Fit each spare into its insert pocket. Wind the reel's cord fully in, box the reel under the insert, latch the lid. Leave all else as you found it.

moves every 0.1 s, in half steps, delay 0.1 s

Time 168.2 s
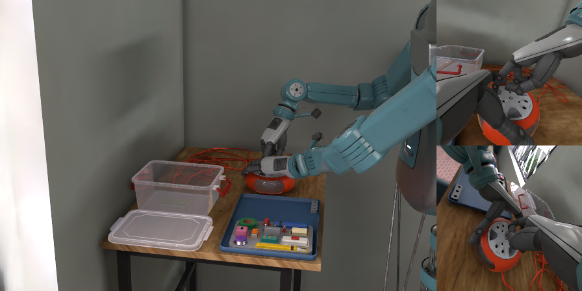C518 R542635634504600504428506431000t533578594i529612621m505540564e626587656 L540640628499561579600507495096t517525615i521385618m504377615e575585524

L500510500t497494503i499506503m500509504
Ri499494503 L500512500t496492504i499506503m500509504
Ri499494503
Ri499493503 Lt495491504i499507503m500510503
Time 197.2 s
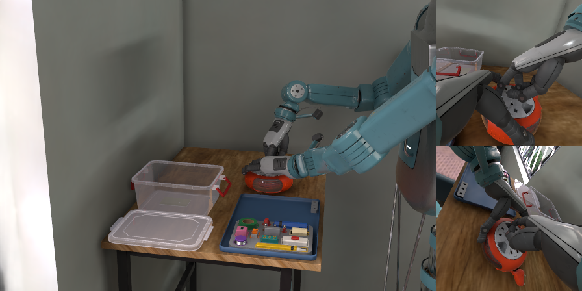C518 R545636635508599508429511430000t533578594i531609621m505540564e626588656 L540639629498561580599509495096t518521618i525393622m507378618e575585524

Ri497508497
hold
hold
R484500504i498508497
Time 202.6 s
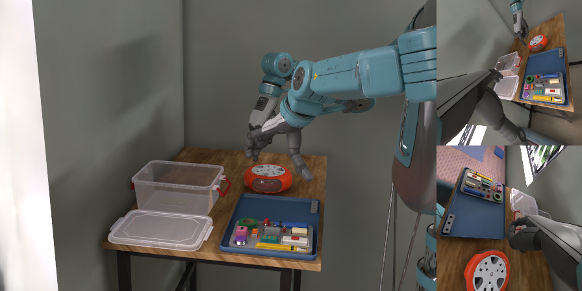C518 R533614614519596519431527433000t533578594i529610621m505540564e601584649 L531594510500600500556500417096t515536606i521371607m504369608e571527425

L494502500 B551503499
B550503500
B542503500
B529502500
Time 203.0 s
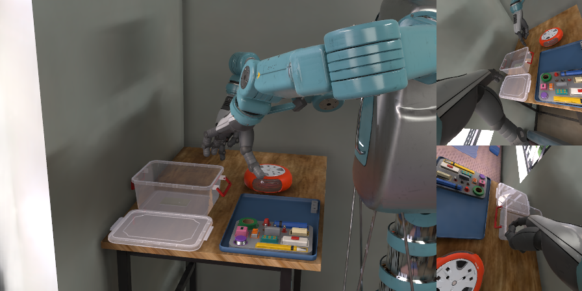C518 R511615617520596519431527433000t533578594i529610621m505540564e581584652 L508594513500600500556500417096t515536606i521371607m504369608e550527427

B513500500
hold
hold
hold
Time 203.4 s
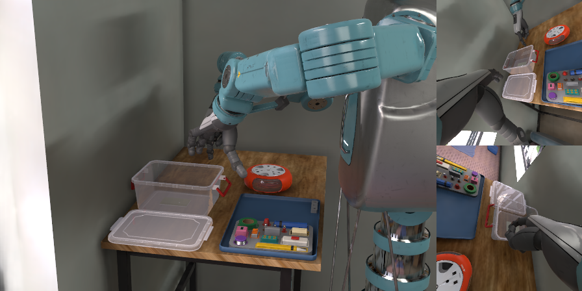C518 R506614618520596519431527433000t533578594i529610621m505540564e572584653 L503594514500600500556500417096t515536606i521371607m504369608e542527429

hold
hold
hold
hold
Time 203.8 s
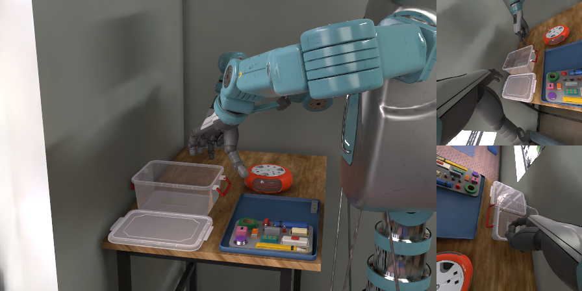C518 R506615618520596519431527433000t533578594i529610621m505540564e573585653 L503594514500600500556500417096t515536606i521371607m504369608e542527429

hold
hold
hold
hold
R503524501
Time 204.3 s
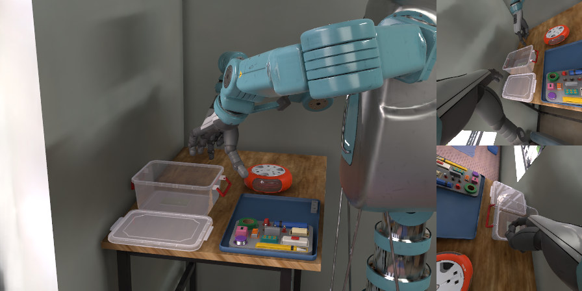C518 R506615618520596519431527433000t533578594i529610621m505540564e573584653 L503594514500600500556500417096t515536606i521371607m504369608e542527429

R503546503
R510554509
R518546512
R528530521
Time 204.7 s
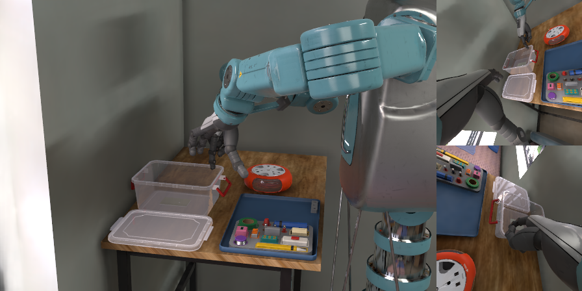C518 R507623619520596519431527433000t533578594i529610621m505540564e576586653 L503594514500600500556500417096t515536606i521371607m504369608e542527429

R536510529
R539500532
R540500533
R540500533i500499501
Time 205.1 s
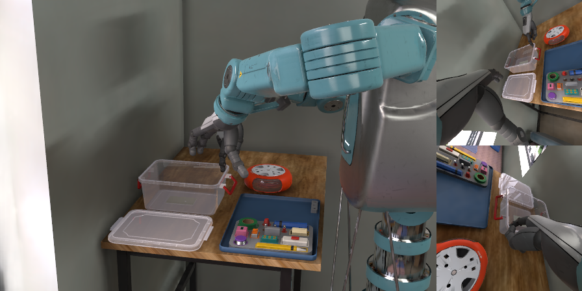C518 R515626625519596519431527433000t533578594i529610621m505540564e584587657 L503594514500600500556500417096t515536606i521371607m504369608e542527429

R539500532
R539500532
R534500529
R512490514
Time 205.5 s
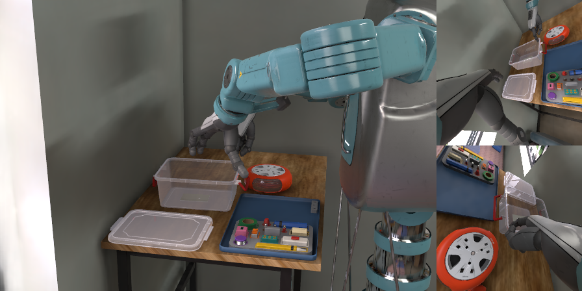C518 R523626632519596519431527433000t533578594i529610622m505540564e594584663 L503594514500600500556500417096t515536606i521371607m504369608e542527429

R493476499
R487458490
R492448490
R495454493
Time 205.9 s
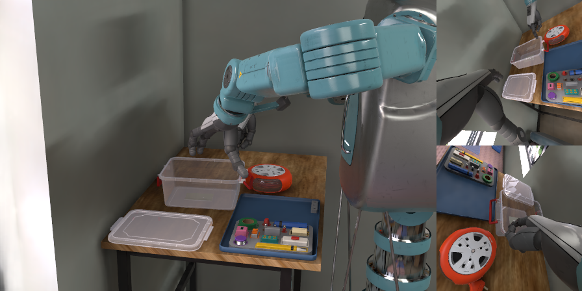C518 R522619631519596519431527433000t533578594i529609622m505540564e593583664 L503594514500600500556500417096t515536606i521371607m504369608e542527429

R497470497
R499486498
hold
hold
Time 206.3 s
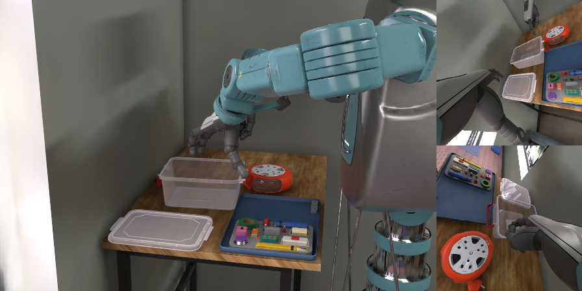C518 R522614631520596519431527433000t533578594i529609622m505540564e590581665 L503594514500600500556500417096t515536606i521371607m504369608e542527429

R500500500
hold
Rt500498503i499500500
Rt499484516i496500501m501501501
Rt493453531i491498502m501502505
Rt489427528i490496502m501502507
Rt487432515i492496501
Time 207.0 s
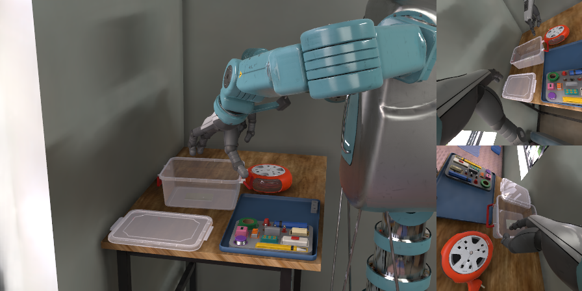C518 R522614631520596519431527433008t530552618i523609623m506541567e590581665 L503594514500600500556500417096t515536606i521371607m504369608e542527429

Rt488450499i495497500m500502505
Rt492474495i497499500m500502504
hold
hold
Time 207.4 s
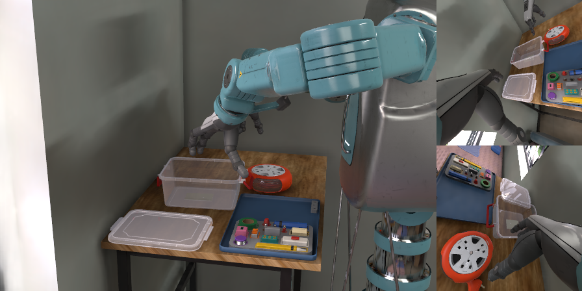C518 R522614631520596519431527433069t516491624i516606624m506543574e590581665 L503594514500600500556500417096t515536606i521371607m504369608e542527429

Li500500501m500501500
Lt500496505i498505506m500514506
Lt502489510i496513511m500555503
Lt501482514i495518513m501578481
Lt498481512i496518511m502566465
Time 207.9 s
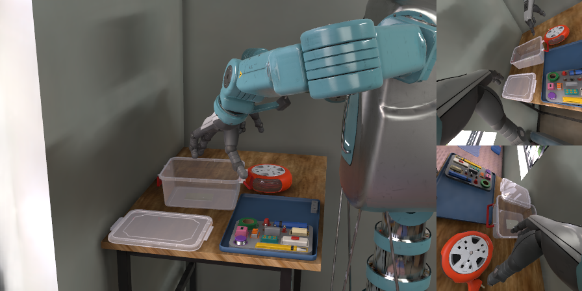C518 R522614631520596519431527433072t515488623i515606624m506544574e590581665 L503594514500600500556500417096t516532611i519375613m504389614e542527429

Lt499486508i498513507m502534463
Lt499492503
hold
Lm500501498
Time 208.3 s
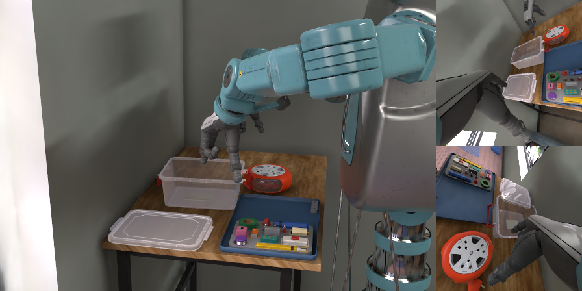C518 R522614631520596519431527433072t515488623i515606624m506544574e590581665 L503594514500600500556500417074t515514622i515394624m506455576e542527429

R510500498t500510502i500489502
R531500496500498500500t500516502i500484502
R543502495498492501500t500516501i500484501
R540508497494480502500t500511500i500489500
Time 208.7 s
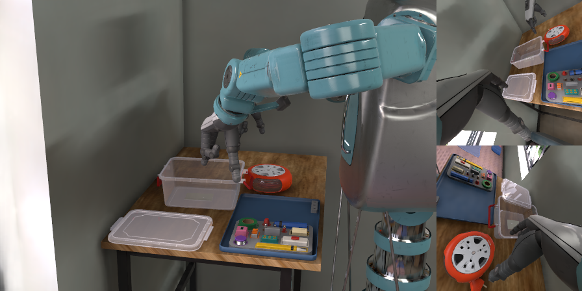C518 R525614630520596519431527433059t515496625i515596626m506544574e593581666 L503594514500600500556500417072t515512623i515396624m506456574e542527429

R528514499490470502500t500509500i500489500
R515518500488466503500t500512500i500488500
R509518501488464503500t500503500i500498500
R506518500488464503500t500513499i500490499m500500498e503504497
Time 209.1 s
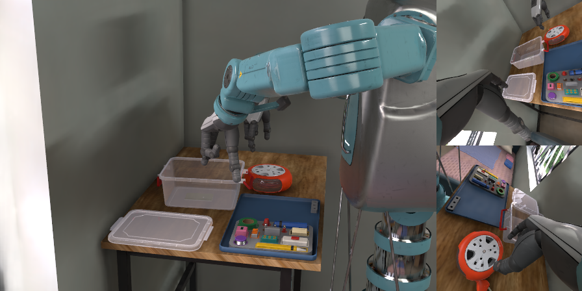C518 R531616630514598517445522420037t516510625i516581626m506544574e599579668 L503594514500600500556500417072t515512623i515396624m506456574e542527429

R504516500491464504500t500501500i500496500m500500499
R504516500491464504500t500502500m500499500
R505516502488464503500t500503500i500496500m500500501
R505518502488464503500t500515497i501486497m500500498
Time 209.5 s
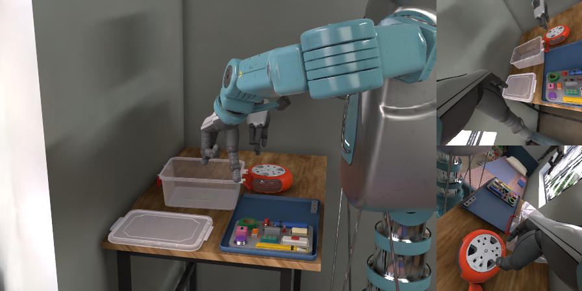C518 R532620629508599512468514406028t516516625i515574625m506543574e599580668 L503594514500600500556500417072t515512623i515396624m506456574e542527429

R506518500488464503500t500501500i499500500m500501500
R506518500491464504500t499498500i499505500m500500501
R505516502491464504500i499509501
R505516502490466502500
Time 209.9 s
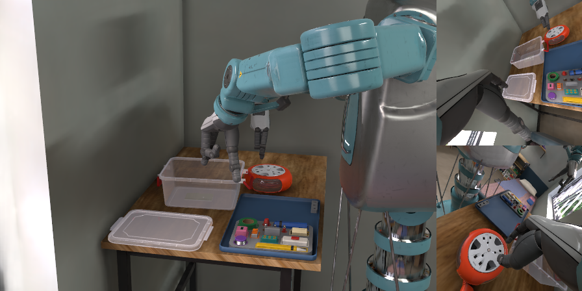C518 R533624629503600505493505400021t515521624i515571625m506544574e598580667 L503594514500600500556500417072t515512623i515396624m506456574e542527429

R504514500490472502500t500499500
R502510499494480502500
R502506499496486502500
hold
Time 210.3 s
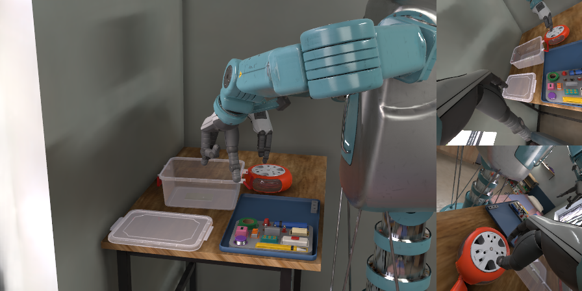C518 R534627629500600499514499401025t515519624i515575625m506543574e595581666 L503594514500600500556500417072t515512623i515396624m506456574e542527429

hold
hold
hold
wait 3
R498516501
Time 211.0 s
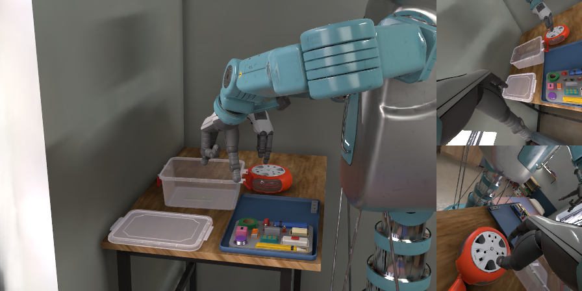C518 R534627629500600498517498401026t515519624i515575625m506543574e595581666 L503594514500600500556500417072t515512623i515396624m506456574e542527429

R498530501502500499500
R500530500
R500524500
R501522502
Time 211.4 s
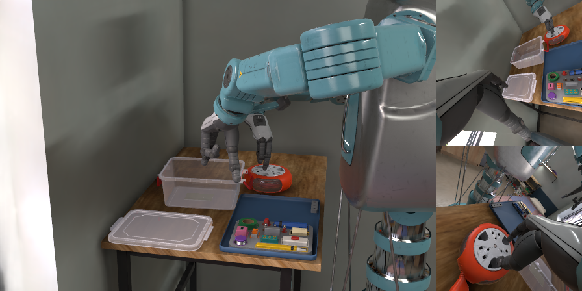C518 R534632629501600499517499401026t515519624i515575625m506543574e594582665 L503594514500600500556500417072t515512623i515396624m506456574e542527429

R500520500
R500518500
R500516500
R500510500
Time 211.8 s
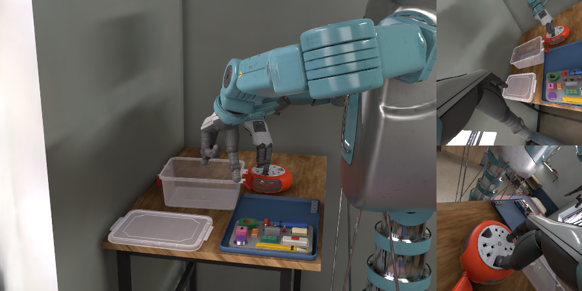C518 R534636629501600499517499401026t515519624i515575625m506543574e595584664 L503594514500600500556500417072t515512623i515396624m506456574e542527429

hold
hold
Rt500505500i500496500
hold
Ri500496500
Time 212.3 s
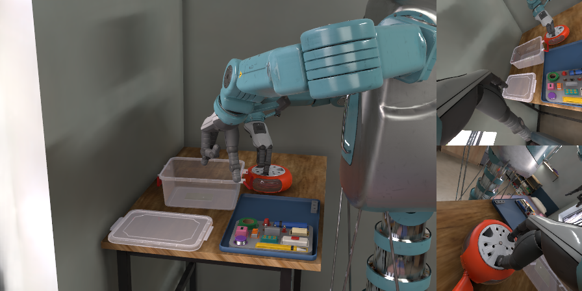C518 R534637629500600499517499401022t515521624i515573625m506543574e595584664 L503594514500600500556500417072t515512623i515396624m506456574e542527429

Rt500499500i500496500
Rt500499500i500500501
Rt501511498i501490498m500500498
Rt501519495i502483495m500500497
Rt501515497i502487496m500500497
Rt501515497i501487497m500500497
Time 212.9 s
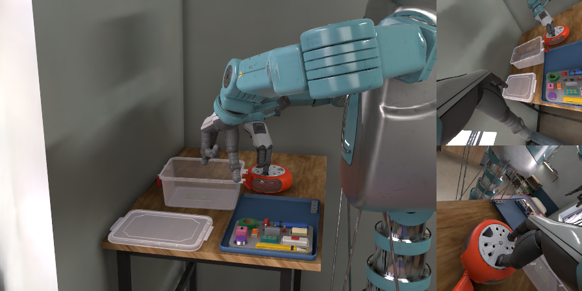C518 R534637629501600499517499401018t515524624i515569625m506543573e595584664 L503594514500600500556500417072t515512623i515396624m506456574e542527429

Rm500500497
Rm500500497
Ri502485497m500500497
hold
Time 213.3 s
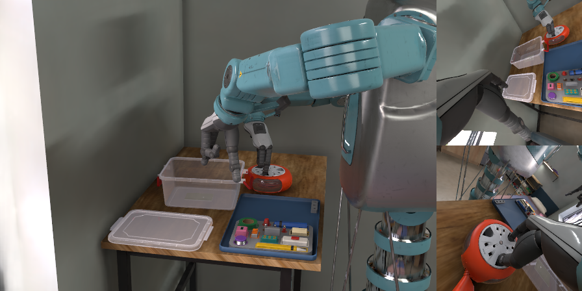C518 R534637629501600499517499401017t515525624i515570625m506543569e595584664 L503594514500600500556500417072t515512623i515396624m506456574e542527429

R500496500500502500500t502516496i503484496m500500497
R504484505t502517496i503483495m500500497
R508468510500506500500t502519495i502481494m500500497
R508450510500514500500t502522494i502478493m500501498
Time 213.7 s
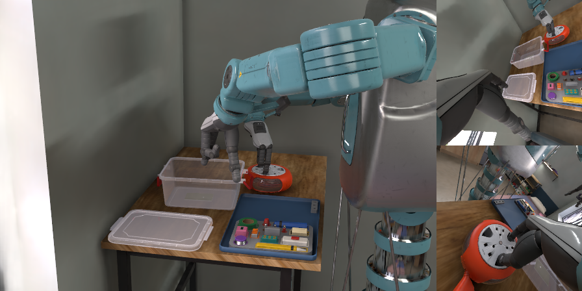C518 R534636630501600499516499401017t515525624i516569625m506544566e595583664 L503594514500600500556500417072t515512623i515396624m506456574e542527429

R506436508502524499500t503526492i503476492m500501498
R503430507500530500500t503529490i504473490
R503432507500532500500t504531488i505470488m500501499
R504434505500530500500t504531489
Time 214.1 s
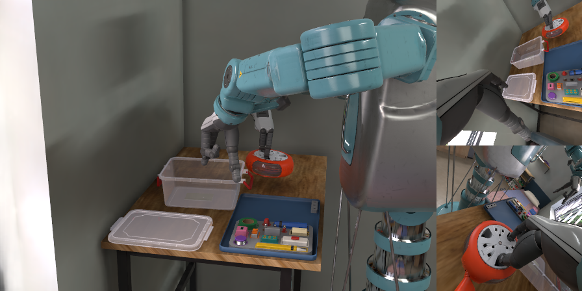C518 R535624632500600500501500400017t515525624i516569625m506545563e600579669 L503594514500600500556500417072t515512623i515396624m506456574e542527429

R502436504500530500500
R492446501498530501500
R481460495498532501500
R466476486500532500500e485512491
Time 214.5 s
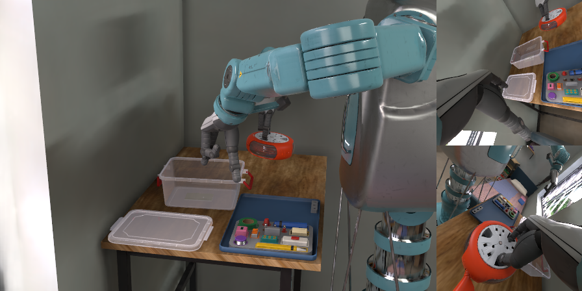C518 R535611633500600500479500402017t515525624i515569625m506545562e605574673 L503594514500600500556500417072t515512623i515396624m506456574e542527429

R455488480500530500500
R447498476500530500500
R444500475500530500500
R446500475500530500500
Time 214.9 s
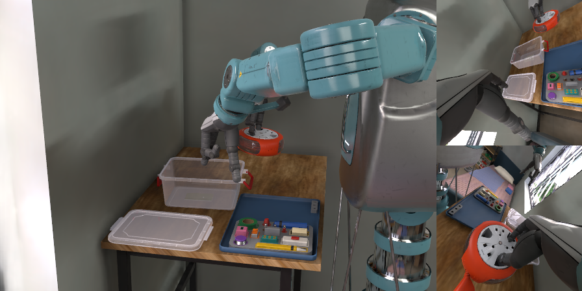C518 R526608629500600500457500410017t515525624i515569625m506545562e600577670 L503594514500600500556500417072t515512623i515396624m506456574e542527429

R446498475501532502500
R446498475499532503500
R446498475498530501500
R446500475500530500500
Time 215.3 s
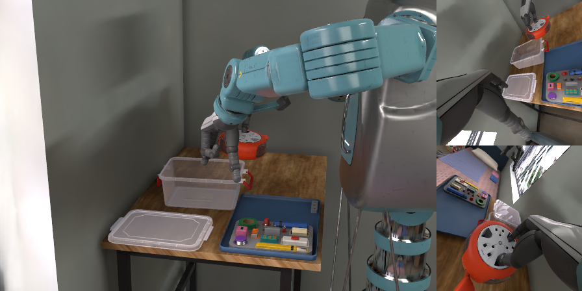C518 R515608624500600500438499422017t515525624i515569625m506545562e592581665 L503594514500600500556500417072t515512623i515396624m506456574e542527429

R446500475501532502500
R446500475501532502500
R446498475501530502500
R446498475501530502500
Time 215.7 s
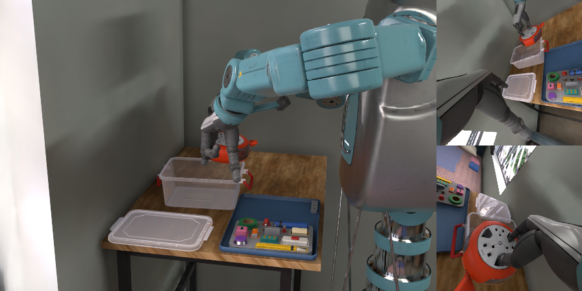C518 R503609619500600500422499438017t515525624i515569625m506545562e584585659 L503594514500600500556500417072t515512623i515396624m506456574e542527429

R446498475500532500500
R448498474500530500500
R451498477501528502500
R463498483501522502500
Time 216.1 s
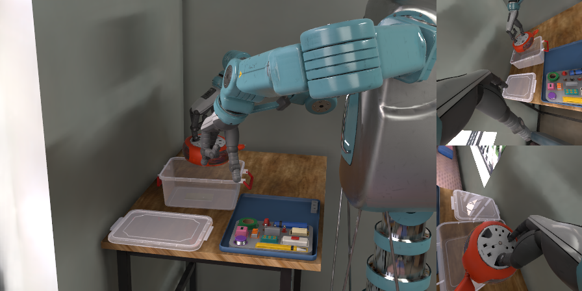C518 R492609613500600500410500456017t515525624i515569625m506545563e574587651 L503594514500600500556500417072t515512623i515396624m506456574e542527429

R476498488499514503500
R489498494500506500500
R497498497500502500500
hold
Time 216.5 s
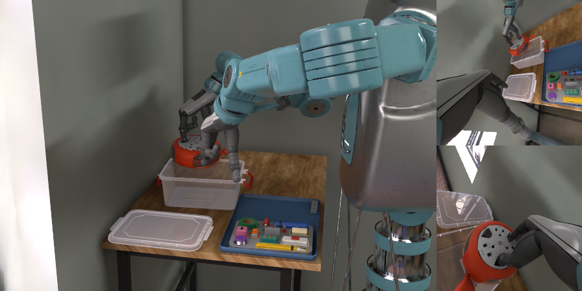C518 R486609611499600500406499467017t515525624i515569625m506545563e570587647 L503594514500600500556500417072t515512623i515396624m506456574e542527429

hold
hold
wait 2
R501516497500508500500
R500536494500512500500
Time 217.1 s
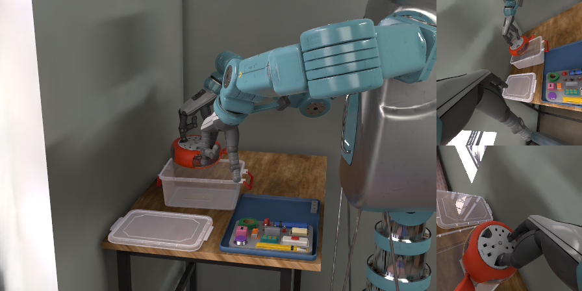C518 R486609611499600500406499467017t515525624i515569625m506545563e570587646 L503594514500600500556500417072t515512623i515396624m506456574e542527429

R500550494500510500500
R501554497
R502554499
R500554500
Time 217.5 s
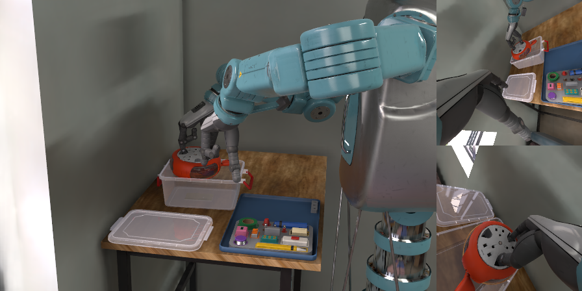C518 R486619610499600500404499473017t515525624i515569625m506545563e573590644 L503594514500600500556500417072t515512623i515396624m506456574e542527429

R500548500
R500540500
R500530500
R503524501t504531488i505471489
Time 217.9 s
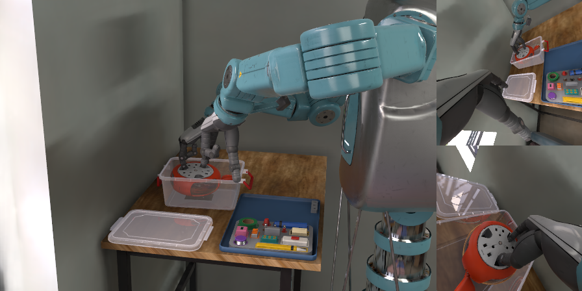C518 R485629610499600500404499473017t515525624i515569625m506545563e575593642 L503594514500600500556500417072t515512623i515396624m506456574e542527429

R501520502
R501518502
R501516502
R501514502t508529489i495470487
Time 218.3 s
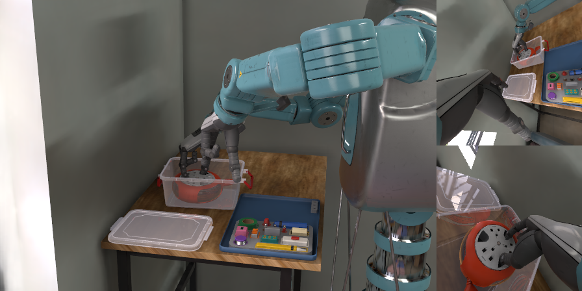C518 R486634610499600500404499473015t513527624i525568626m506545563e577594642 L503594514500600500556500417072t515512623i515396624m506456574e542527429

R500508500
R500504500t510529489
Rt509530489i502471489
hold
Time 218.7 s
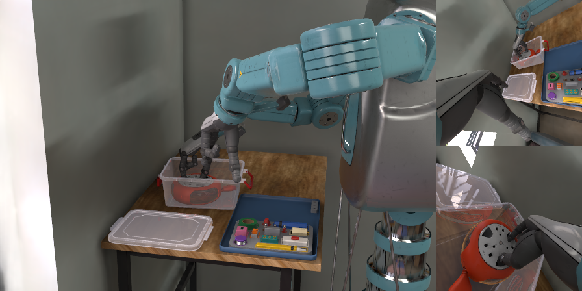C518 R486636610499600500404499473016t515526624i516569625m506545563e577594641 L503594514500600500556500417072t515512623i515396624m506456574e542527429

hold
Ri498470488
hold
Rt504521494i500479494
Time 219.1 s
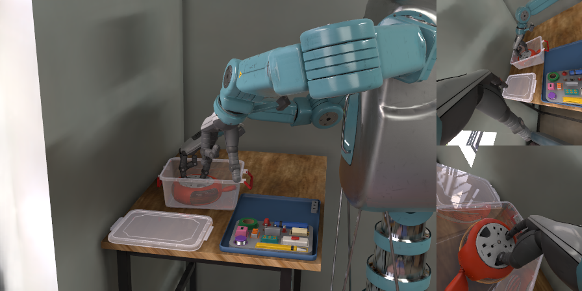C518 R486636610499600500404499473016t517526624i520569626m506545563e577594641 L503594514500600500556500417072t515512623i515396624m506456574e542527429

Rt500505499i507494499
R500502500t499499500i506500501
Rt498499500i504501500
R502502499t499498500i502501500
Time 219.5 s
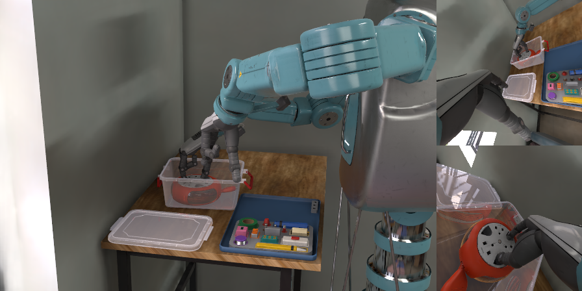C518 R485636610499600500404499473018t518525624i521570626m506545563e577594641 L503594514500600500556500417072t515512623i515396624m506456574e542527429

Rt500498500i502502500
Rt500496500i502503500
Ri502502500
hold
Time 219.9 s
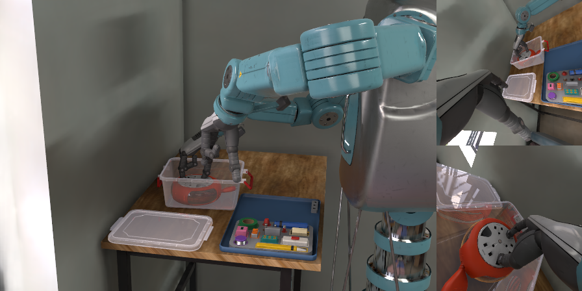C518 R486636610499600500404499473022t517522624i523574626m506545563e577594641 L503594514500600500556500417072t515512623i515396624m506456574e542527429

Rt500497500
hold
Rt499496500i499500500m500499503
R500494500t498502500i492500499m500498511
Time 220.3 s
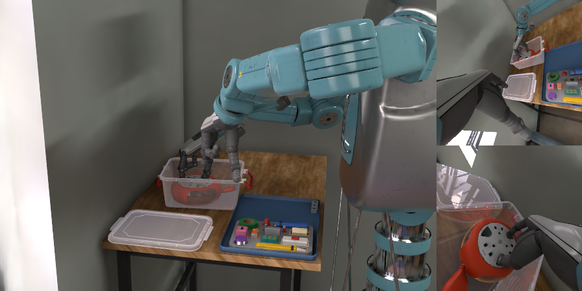C518 R486636610499600500404499473024t518521624i524575626m506545563e577594641 L503594514500600500556500417072t515512623i515396624m506456574e542527429

R500474500t498506499i492495498m500499508
R501450502t499510499i495491498m500500502
R500430500t499496501i497501500m500500504
R504424494500496500500t499499501i498501501m500500504
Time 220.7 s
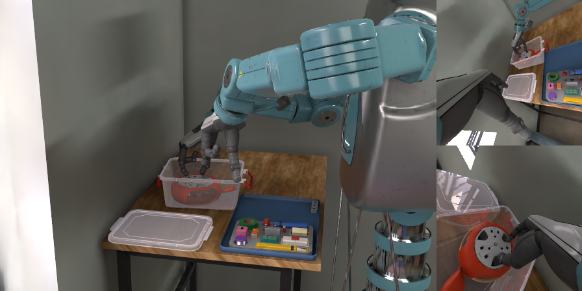C518 R486630610499600500404499473014t516528623i517569624m506544570e576593642 L503594514500600500556500417072t515512623i515396624m506456574e542527429

R515432479500484500500t499501501i498497501
R527450461500474500500t500504500i500490500
R537476448499466498500t500505500i500494500
R541494442497464499500t500505500i500494500
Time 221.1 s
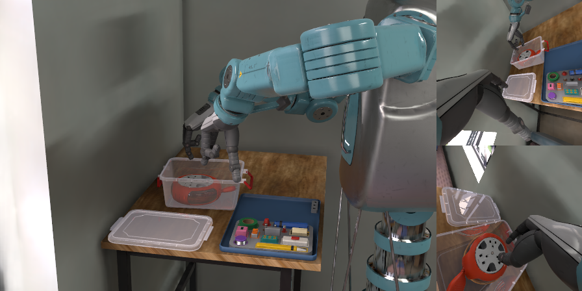C518 R490617605498600500408499460013t515527624i515566626m506544574e574591645 L503594514500600500556500417072t515512623i515396624m506456574e542527429

R542502439498462501500t500506499i500495499m500500499
R542504439498462501500t500499500i500499500m499500500
R542504439497460499500t500502499i501496499
R543504441497460499500t501510497i502489497m500500498
